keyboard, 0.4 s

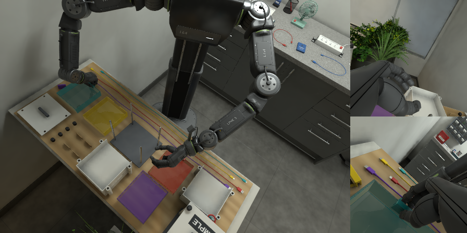R -334 966 741, -1 100 1, 59 0 80, 3, tips 13 31 104, 23 46 104, 6 47 103, -8 36 47, -19 35 43. L 30 749 278, -86 42 29, 32 0 95, 28, tips 13 -19 104, 20 -59 105, 5 -60 105, -9 -34 55, -18 -33 50. Base. Camera 1010, 12 85 51, 99 -14 0

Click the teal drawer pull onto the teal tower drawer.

R> a1 r7 w1 x3 thumb -4 -25 18 index 4 11 6 middle 1 12 7 L> a2
